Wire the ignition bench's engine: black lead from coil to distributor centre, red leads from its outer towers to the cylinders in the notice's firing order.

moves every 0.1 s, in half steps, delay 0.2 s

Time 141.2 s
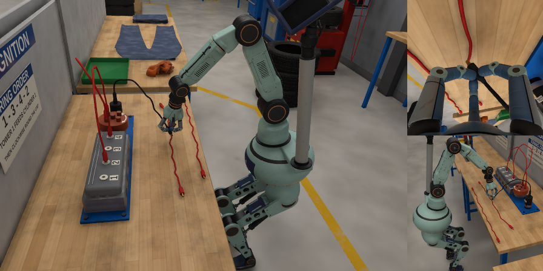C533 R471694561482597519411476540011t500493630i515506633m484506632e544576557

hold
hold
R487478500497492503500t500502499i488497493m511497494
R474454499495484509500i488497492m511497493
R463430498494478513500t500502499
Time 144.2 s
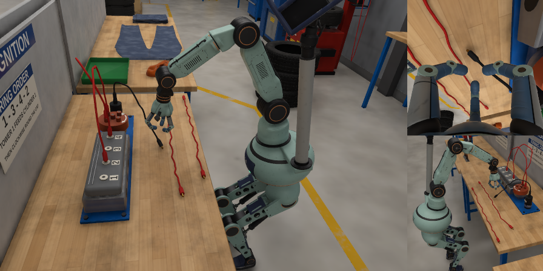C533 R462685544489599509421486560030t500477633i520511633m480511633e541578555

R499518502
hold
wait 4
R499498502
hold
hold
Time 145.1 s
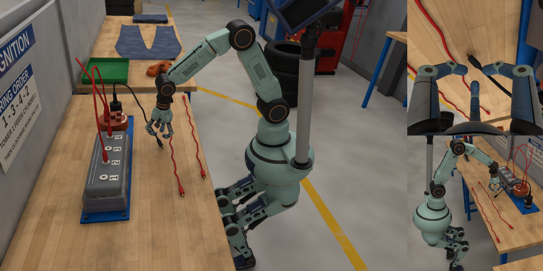C533 R462691544489599509421486560030t500477633i520511633m480511633e538580554

R499522504498504499500
R499544507498506496500
R496550507498504496500
R496542505497502497500
R499534504
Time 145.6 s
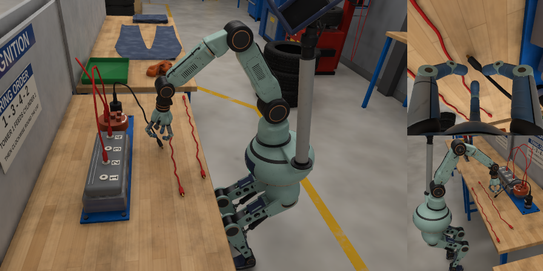C533 R462696545490599508422487562030t500477633i520511633m480511633e535582554

R500528503
R499516502
hold
R500500500
hold
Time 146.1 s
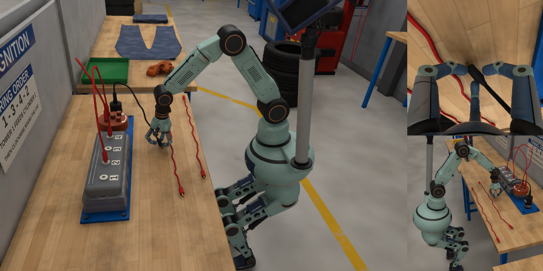C533 R461704546492599507423489563030t500477633i520511633m480511633e530586553

hold
Rt500506500i495498500m504498500
R500502500
Rt500505500i495498500m504498500
Rt500504500i495497500m505498500
Rt500499500i500499500m505498500
Rt500500499i497498498m503499498
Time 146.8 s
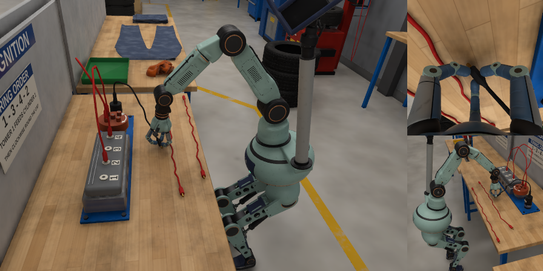C533 R461705546491599507423489563021t500482633i516510633m483509633e529586553

Rt500502497i494497495m504497496
Rt500505496i491496494m506496494
Ri493496495
Rt500503499m507498496
Rt500501501i494498497
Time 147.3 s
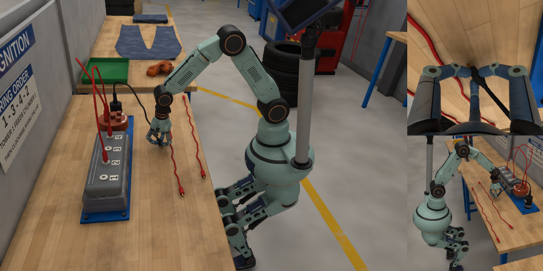C533 R461705546492599507423489563016t500484630i514507632m485507632e530586553

hold
Ri493498497
Rm507498496
hold
R502502501
R502498501
R500494500
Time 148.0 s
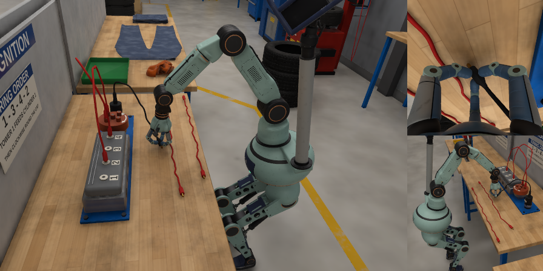C533 R461704546492599507423489563016t500485630i514507632m485508632e530586553

R500484500i492499496
R500472500
R500462500m508498496
R498460499
R498470499
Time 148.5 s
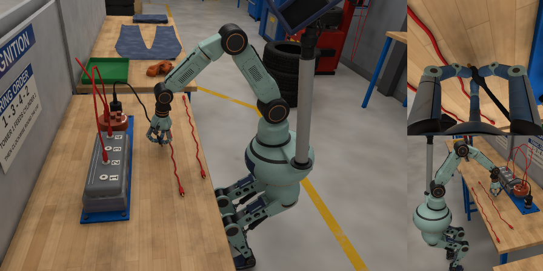C533 R461701546491599507423489563016t500485631i514507632m485507632e532584554

R500486500
hold
Rt500499501i493500496m507499496
Rt500498501i494500497m506500497
R496488502500496503500t500499500i492499495m508499495
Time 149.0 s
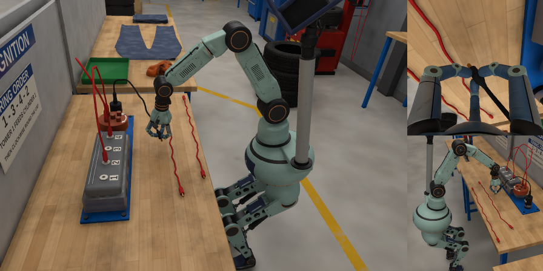C533 R461695546491599507423489563016t500485631i514507632m485507632e535582554

R486470504498488506500t500501499
R476446506495480512500
R470426508493470518500
R461414509494464523500t500501500
R453412513497460526500m509498496
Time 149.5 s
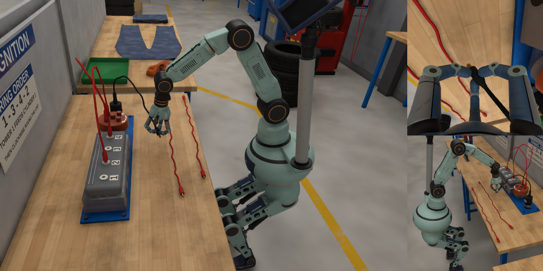C533 R458688547486599504418486556016t500484631i514507631m485508631e538580556

R443420515500458528500
R432430519501458533500
R424446522506458534500
R414460525512460536500m509499495
R410474524516466534500i491499495m510498494
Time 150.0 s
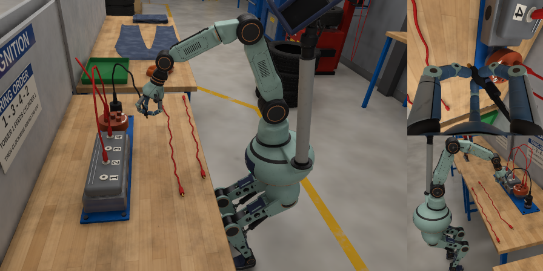C533 R444666550463592493409465524016t500485631i514507631m485508632e546575559

R411484519516472531500t500502499i490499494m511498493
R420496511514480524500t500503499i489498494m512497493
R429508503510488516500i489498493
R442516498505494509500
R453518494i488498493
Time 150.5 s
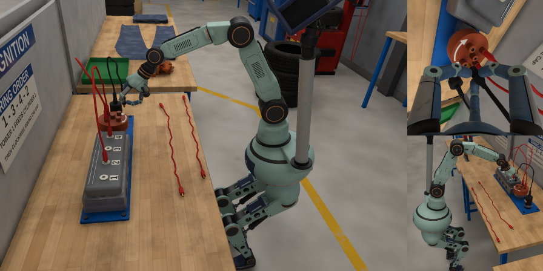C533 R420659556441580490420440491015t500485631i514507631m486507631e537580561

R468514494
R485508496
Rt500501499
R500500500m512498493
hold
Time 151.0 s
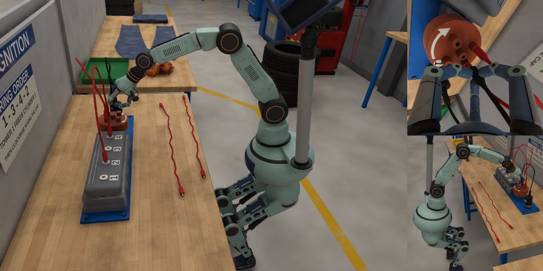C533 R408662555438578490423437488015t500486630i514507632m486507631e528586561

Rt500501500
hold
hold
hold
R503512497501500496500
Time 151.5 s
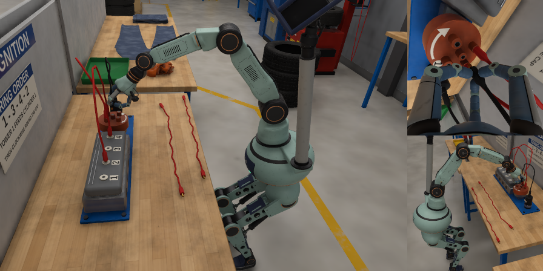C533 R408662555438578490423437488015t500486630i514507632m486508631e528586561

R505522497501500493500
R505524497501500493500
R505520497501500493500
R503512497
R500504500501500498500
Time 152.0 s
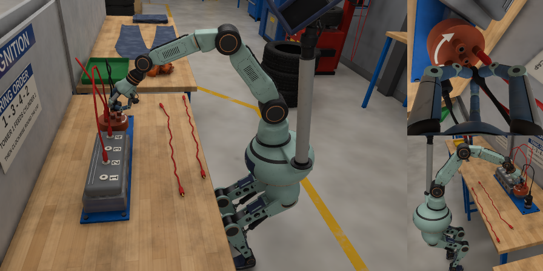C533 R409666554441580490421440488015t500486630i514507632m486508631e527587561

R500502500501500498500i487498492
hold
Rt499500500m512499493
hold
R499500502
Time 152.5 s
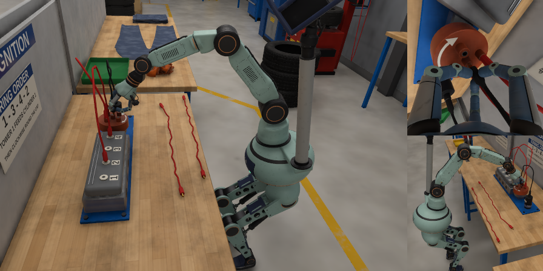C533 R410668554443582491419442487015t500486630i514507631m486508631e526588560

R491504505
R485508508
R489506507i487499492
R496502502
Ri488498493
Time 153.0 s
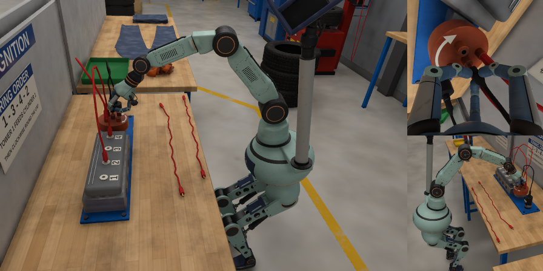C533 R408668555443582491419442487015t500486630i514507631m486508631e524589561

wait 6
Rm513499493
Rt500500501
hold
R500502500m512499494
R504506498m512499493
R504510498
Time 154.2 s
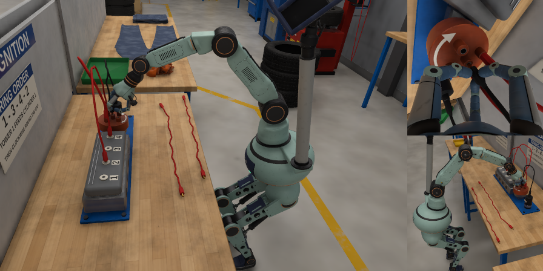C533 R407669555443582491419442487016t500485631i514508632m486508631e524590561

R503512500
R503516500t500504497i490495494m509495495
R501520498
R500520500
hold
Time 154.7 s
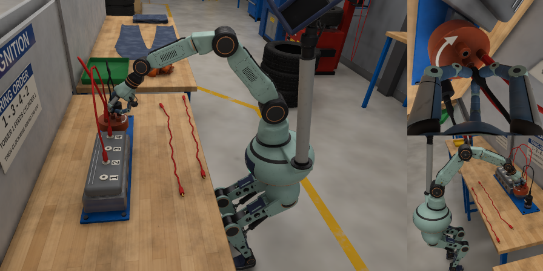C533 R408670555443581491420442487015t500486631i514508631m486509631e524589561

hold
Rt500501500m510496494
Rm509496495
R498508499i495498498m505498498
R498506499t500499500i500500501m500500501
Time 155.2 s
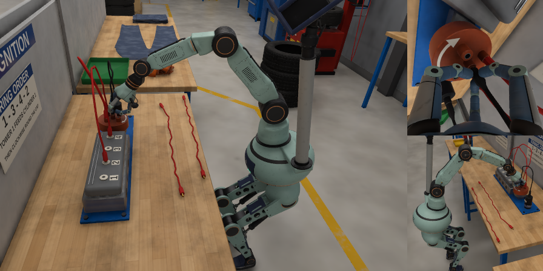C533 R408671555443581491420442487014t500487629i514507631m486508631e524590561

R497502500t500498500i502501500m498501500
R497500500t500495500i504502500m496502500
R499490502499500504500i503503500m497503500
R500480500497500513500i502502500m498502500
R500474500497500519500t500497501
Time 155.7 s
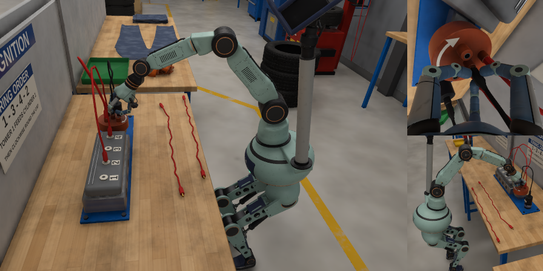C533 R408671555443582491419442487021t500484629i517508631m483509631e524590561

R498474499496500520500t500496502i501501500m499501501
R498482499498500514500t500496503i501501501
R499492502i501501501
R500498500499500502500i501501501m499501501
R500500500
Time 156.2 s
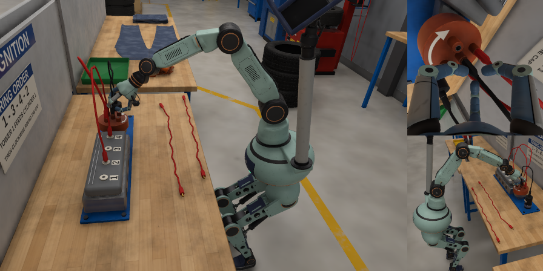C533 R408665555432572489429431488027t500478632i519510632m481510632e529586561

hold
Rt500501500i499500500m501500500
Rt500505500i496498500m504498500
R504500498
Rt500499500i496498500m504498500
Rt500497500i496498500m504497500
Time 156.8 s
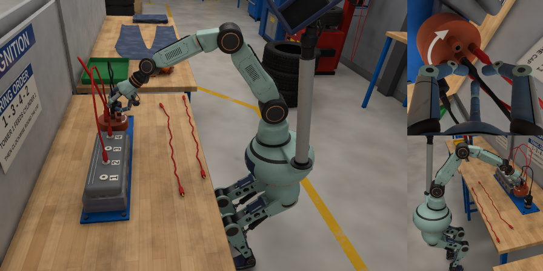C533 R408665555432572489429431489027t500479633i519511633m481511632e529586561

R500500500i496498500m504497500
Ri496497500m504497500
Ri496497500m505498500
Ri496497500m505498500
Ri495498500m505498500
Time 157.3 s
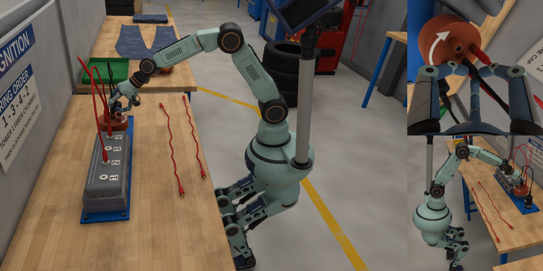C533 R408665554432572489429431489018t500478633i513507633m487507633e529585561

Rt500504499i497499498m503499498
Rt500507498i493497495m507497495
Rt500509496i489494491m511494491
R500502500t500508496i488494491m512494491
Rt500508496
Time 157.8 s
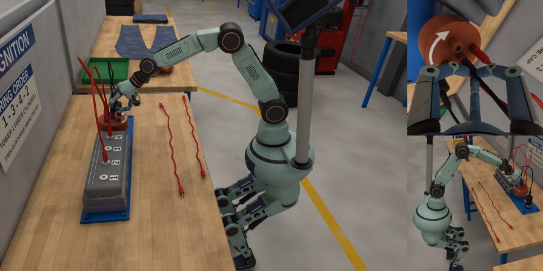C533 R408665554432572489429431489012t500481632i511506633m490505633e530585561

hold
hold
Rm512494491
hold
R494504498i489494492m512494492
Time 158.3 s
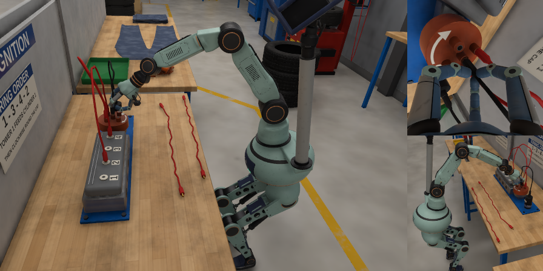C533 R409665555432572489429431489010t500484630i510505633m490505633e530585561

R493508499i488494492
R492514501m512494491
R494520501i488493491m513493491
R497524500t500506498i487492490m513492490
R498528499t500506498i486491489m514491489
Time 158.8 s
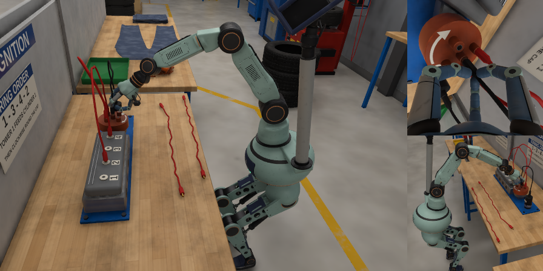C533 R408665555431572489429431489010t500485629i510506633m490506633e529586561

R498532499
R498536499t500506498i485489488m515490488
R498540499i484488487m516489487
R500540500t500503499i483488486m517489486
R500542500t500502500i482488486
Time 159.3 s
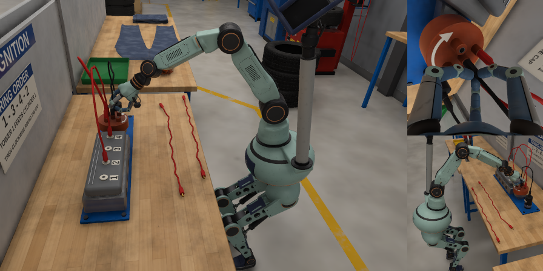C533 R408667555431571489430430489008t500490627i511508633m490507633e529586561

Rm518488486
R500538500
hold
hold
hold
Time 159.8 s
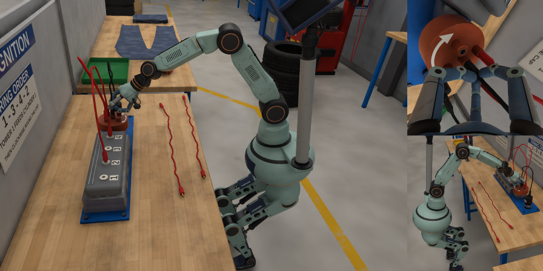C533 R408668555430570489430429489007t500494625i512510633m489508633e528586561

Ri480486485
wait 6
R500528500t500499502i481486485m518487486
R500520500t500494504i488491491m510492491
R500512500t500487507i500498497m498499497
R503504500t500484508i507502499m491503499
R509496502t500485507i509503499m490504500
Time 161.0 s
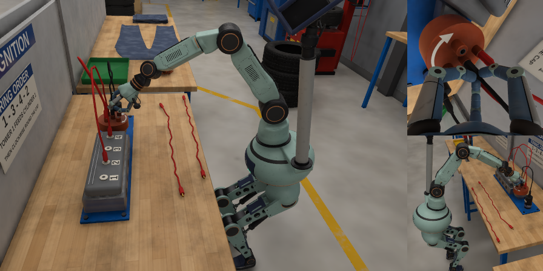C533 R408668555431571489430430489008t500492625i512509634m490508633e528586561

R520484504t500493502i509503500
R542476506t500498500i504502500
R557472506500502500500i500500501m499500500
R561470486500506500500i499500500
R555472462501510498500
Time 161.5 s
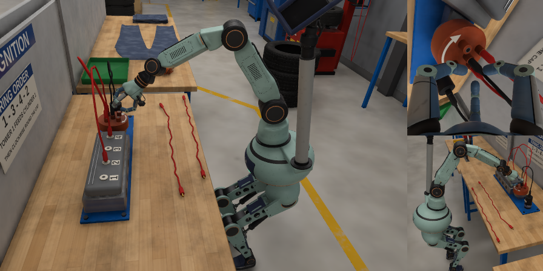C533 R415665556431572489429431489032t500477632i521512632m480512633e533583561

R538486446501514498500m501500500
R521500437501516498500
R512504432501516498500
R513506425500520500500
R516508412500522500500
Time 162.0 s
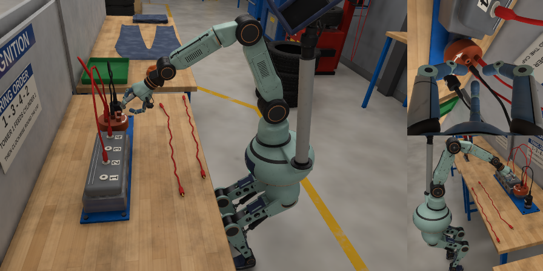C533 R426660544431572497428431496030t500477632i520512632m480512633e544576557

R513506404500524500500
R511508402500524500500
R496518418499522502500
R468526447499516502500
R451528477500508500500
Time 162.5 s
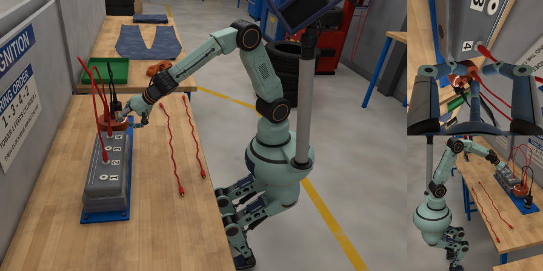C533 R429662519432572511429431512030t500477632i520512632m480512633e541579548

R448526500
R453516510
R457510511
R471506507
hold
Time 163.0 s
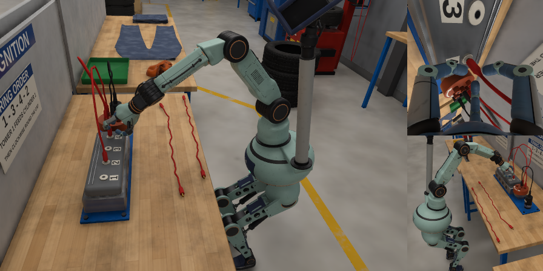C533 R416668516433572515429431516030t500477632i520512632m480512633e530588541

hold
hold
Rt500501500i499500500m501499500
Rt500505500i496498500m504497500
R503500500
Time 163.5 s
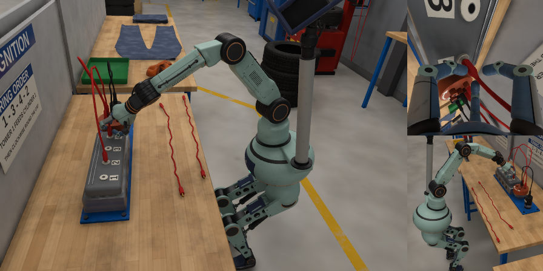C533 R414669517432572515430431515030t500477632i520512632m480512633e527590541

Rt500499500i496497500m504498500
Ri496497500m505498500
Ri496497500m504498500
Ri496498500m504497500
Ri499500500m504497500
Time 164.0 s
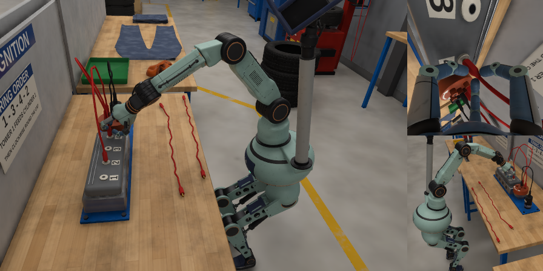C533 R414669517432572515430431516021t500478632i515508632m486508633e528590541

Ri501501500m504497500
Rm505498500
Rm505498500
Rt500503500i498499499m502499499
Rt500506498i493496496m505497495
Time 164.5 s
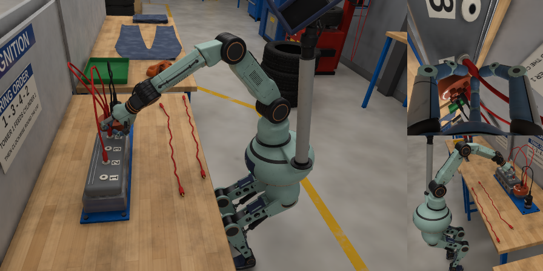C533 R414669517432572515430431515017t500477632i515508633m492505633e528590541

Rt500509496i489494493m508495492
Rt500508496i487493492m511494491
Rt500507497i489495494m510495493
Rt500507497i489494493m511494492
Rt500508497i488494492m512494491
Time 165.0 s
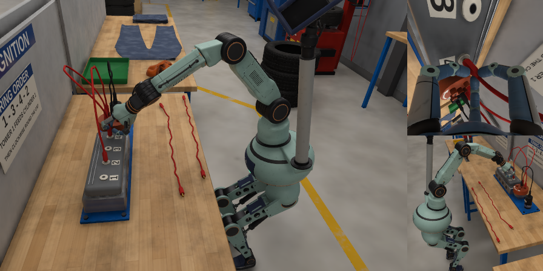C533 R414669517432572515430431515012t500481631i513507632m492504633e528590541

Ri488493492
Rt500506497i489494492m511494491
Rt500502499i496498496m503499495
Rt500497501i504502499m493505499
Rt500495502i507504500m489507500
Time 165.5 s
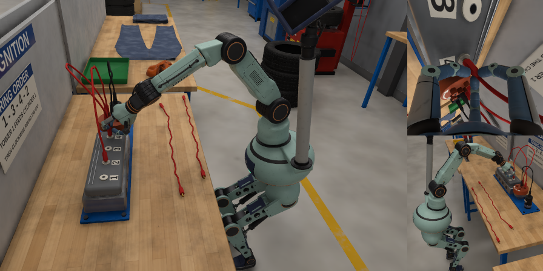C533 R414669517433572515429431515012t500482631i512507633m491504633e528590541

Rt500494502i508504500m488508501
Rt500497501i505503501m493504501
Ri502501500
hold
hold
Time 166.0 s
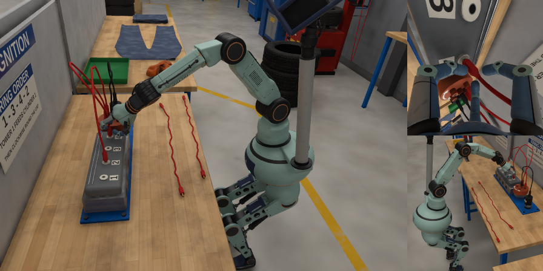C533 R414669517432572515430431515030t500477633i520511633m480512633e528590541

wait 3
R500498497t500506500i496498500m504497500
hold
R500500497t500505500i496498500m505497500
Rt500498500i496498500m505498500
Ri496498500m505498500
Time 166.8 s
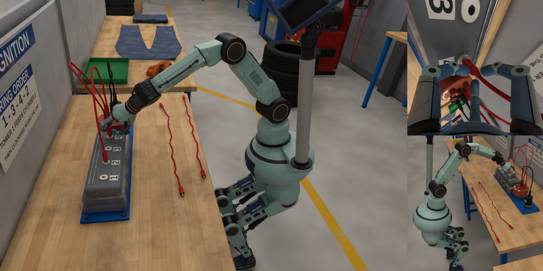C533 R414669516432572515430431515022t500481633i517510633m483509633e528590541

Ri496497500m505497500
Ri498499500m505497500
Ri501500500m505497500
Rm505497500
Rt500503499i497499499m502499498
